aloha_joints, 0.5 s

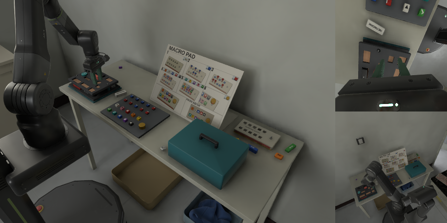R joints -36 39 103 0 38 106, 435 193 99, 0 1 -100, -94 -34 0, 36. Torso joints 450. Base. Camera -122 -829 759, 57 54 -62, 68 -73 -1
[-0.627, 0.678, 1.796, 0.008, 0.663, 1.844, 0.33, 0.450, 0.000, 0.000, 0.000]

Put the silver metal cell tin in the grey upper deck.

[-0.361, 0.630, 1.955, 0.003, 0.554, 1.535, 0.33, 0.450, 0.000, 0.000, 0.000]
